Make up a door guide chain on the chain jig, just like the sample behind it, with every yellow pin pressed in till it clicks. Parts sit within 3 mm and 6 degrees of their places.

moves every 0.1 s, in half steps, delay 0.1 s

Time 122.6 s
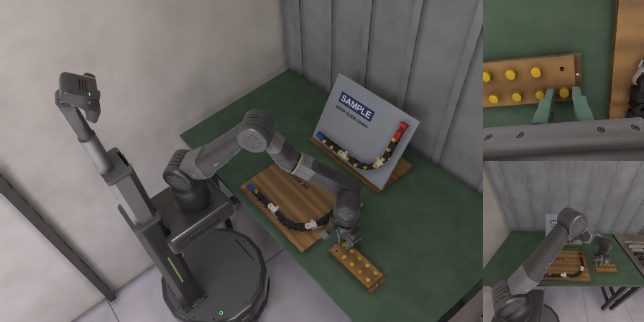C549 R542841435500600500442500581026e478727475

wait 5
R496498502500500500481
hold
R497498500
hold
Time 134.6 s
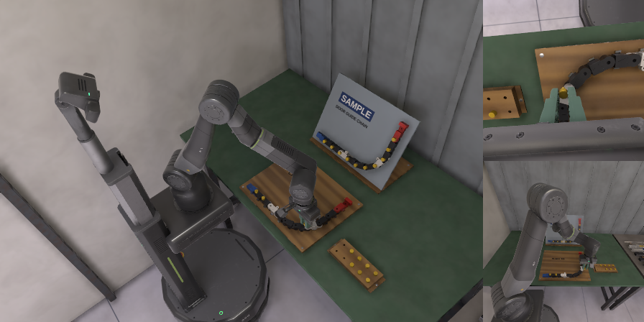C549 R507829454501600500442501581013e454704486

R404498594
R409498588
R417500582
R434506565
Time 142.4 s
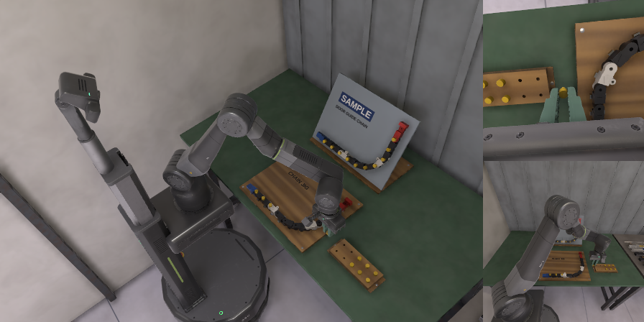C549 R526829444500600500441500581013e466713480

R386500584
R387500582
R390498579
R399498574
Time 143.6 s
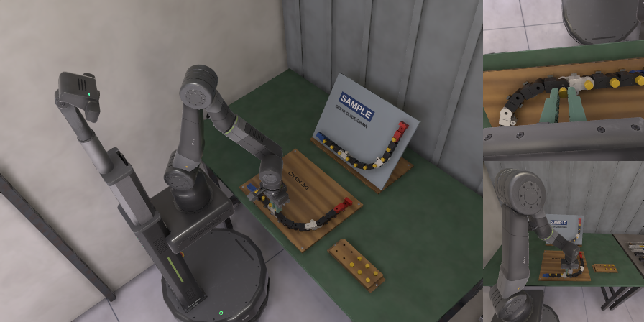C549 R485832473500600500441499581013e440696496

R500518500
R500520500
R499518502
R499518502
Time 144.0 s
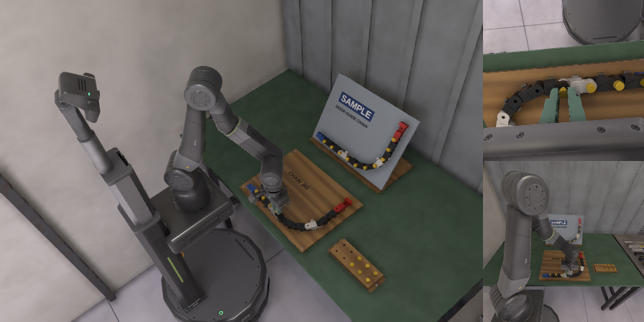C549 R485836473500600500441499581013e444698496

R499520502
R499518502
R499520502
hold
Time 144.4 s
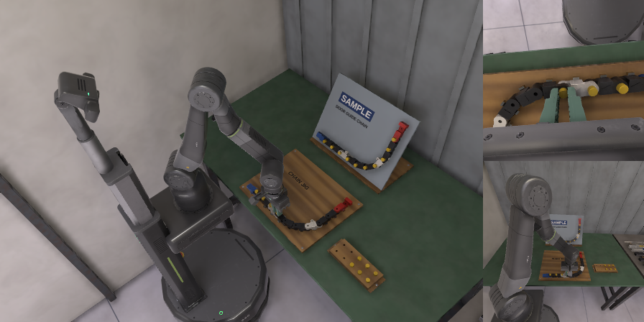C549 R485838473500600500441500581013e446699495

R497512500
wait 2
R497504500500500500510
R497498500500500500513
hold
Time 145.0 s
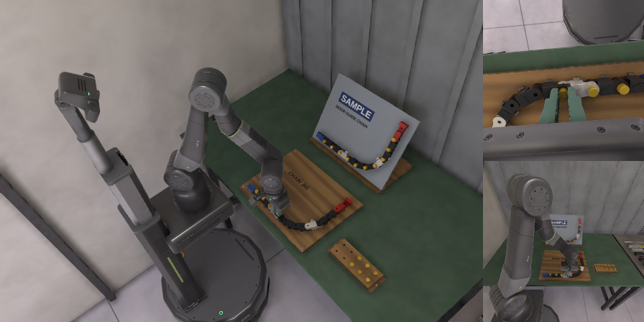C549 R485838473500600500441500581013e447699495

hold
R499498502
hold
R499498502
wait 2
R499488502
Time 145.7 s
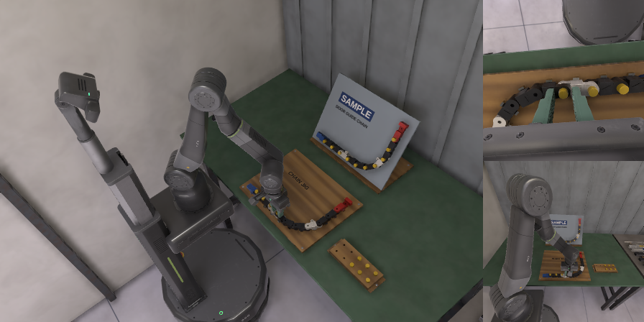C549 R485838473500600500441500581026e446699495

R500478500
R505472494
R515472486
R532480469
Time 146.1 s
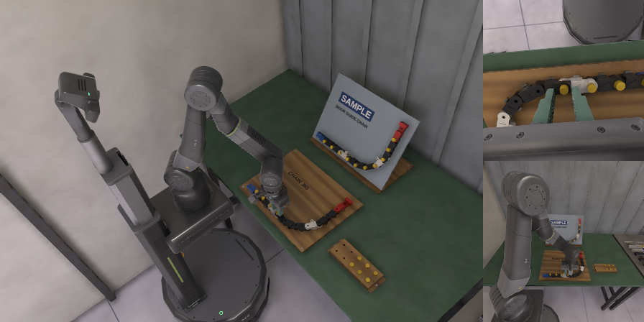C549 R486835472500600500441500581026e443697496

R550492451
R570500431
R582500417
R588500412
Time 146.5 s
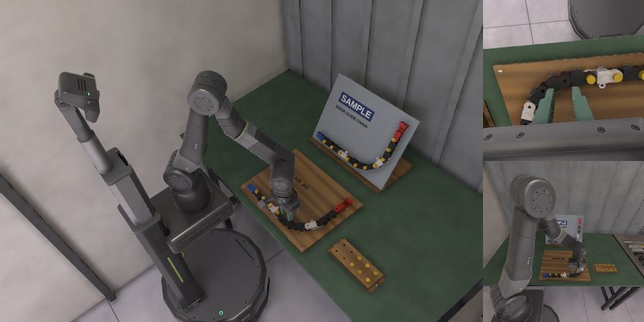C549 R496832462500600501441499581026e448700491

R590500411
R590500411
R591498409
R591498409
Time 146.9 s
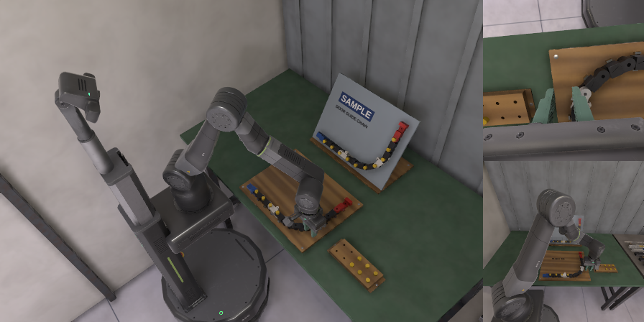C549 R518832441500600501441499581026e464712478

R590498411
R583500418
R572502428
R554508446
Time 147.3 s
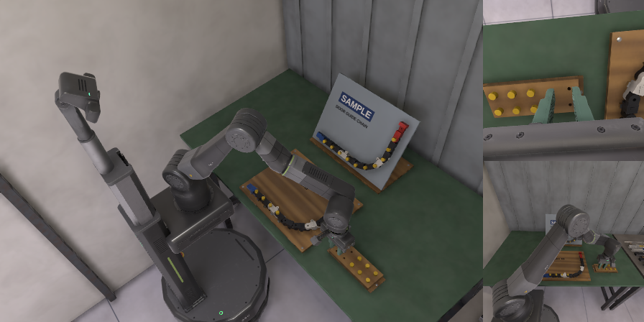C549 R537832422499600501441499581026e475726468

R537518463
R518528482
R505536494
R500530500
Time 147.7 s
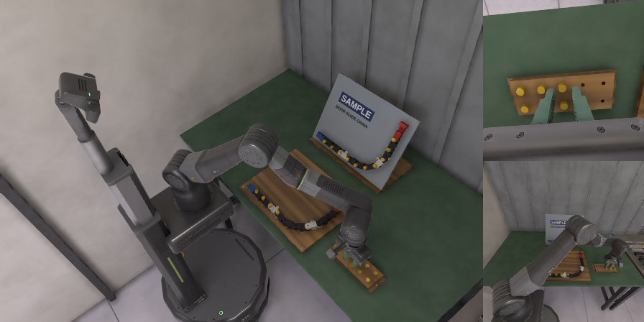C549 R544837415500600501441499581026e480734464

R499520502
hold
hold
hold
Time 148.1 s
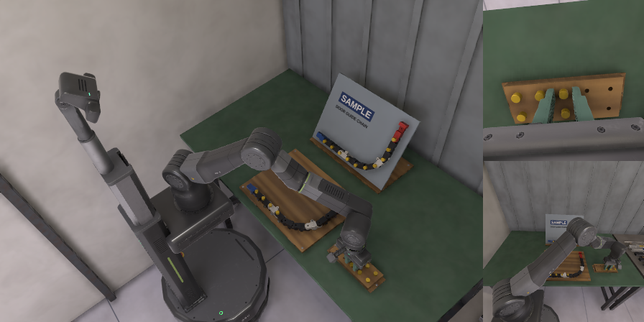C549 R545841415500600500441500581026e481735464

hold
R499500502500500500481
hold
hold
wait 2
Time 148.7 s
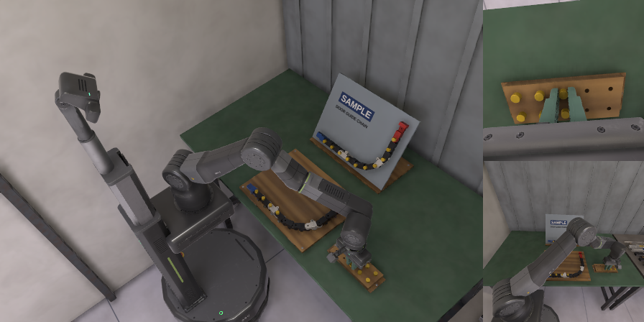C549 R545841416500600500441500581013e481735464

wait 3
R497486500
R497472500
R493454505
R487444512
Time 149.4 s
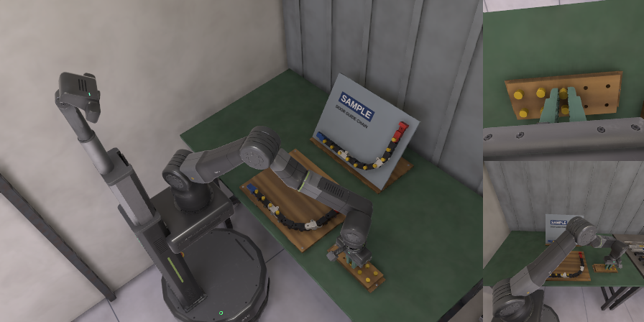C549 R545838416500600500441500581013e480734464

R468450528
R450466546
R427482567
R411492582
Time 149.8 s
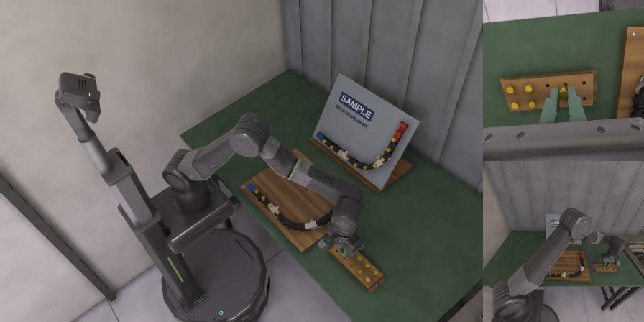C549 R537829423500600500441500581013e474724469

R402498590
R399498593
R398498592
R399500593
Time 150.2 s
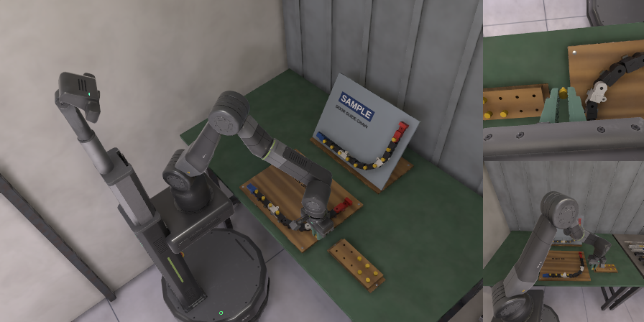C549 R516829442500600500441500581012e460709479

R405500590
R413500580
R431504562
R451510545
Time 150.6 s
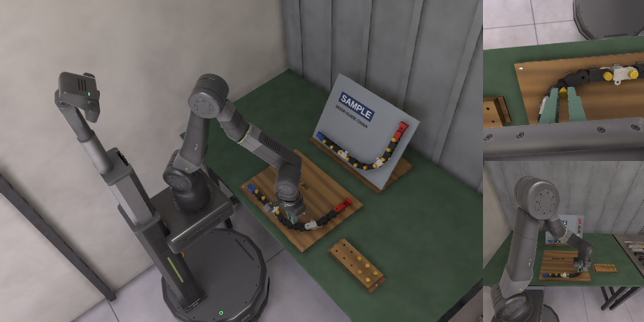C549 R495829460500600500441500581012e445699491

R472514526
R488514511
R497510503
hold
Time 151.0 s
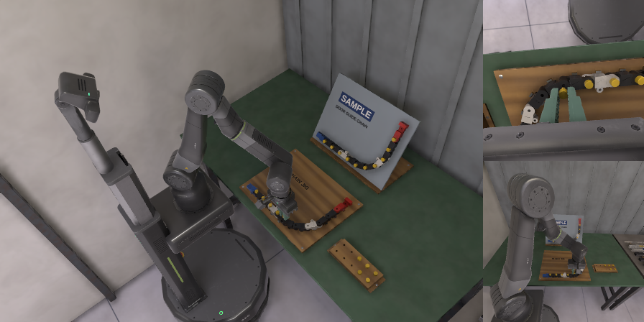C549 R492832464500600500441500581012e445698492

hold
hold
R497508500
R497518500
R499520502
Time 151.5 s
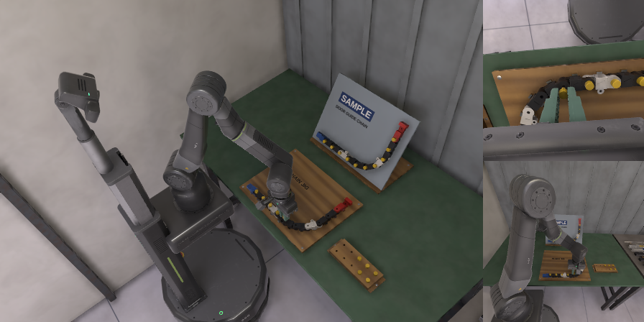C549 R491833464500600500441499581012e446699492

R499518502
R497518503
R499518502
R499516502
